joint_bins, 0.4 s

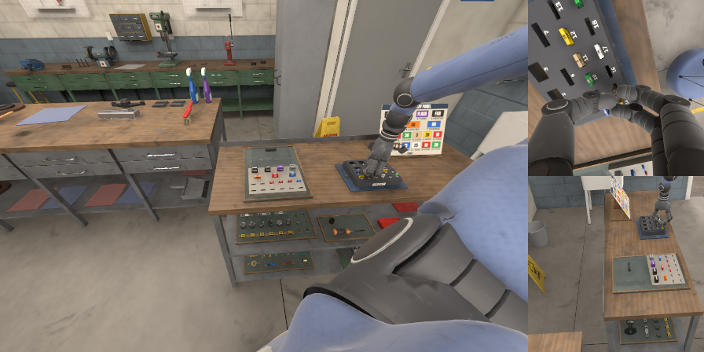R joints 18 125 -53 113 -46 20 -23, 359 -823 71, 4 3 -100, -54 84 0, 0, tips 0 -10 159, 15 10 161, -15 3 158. Torso joints 646. Base. Head -37 40. Camera 120 -61 611, 61 -46 -65, -61 -80 0

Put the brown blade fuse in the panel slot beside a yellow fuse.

129 127 126 128 130 125 130 1 128 128 128 128 128 128 128 128 128 128 128 128 128 128 128
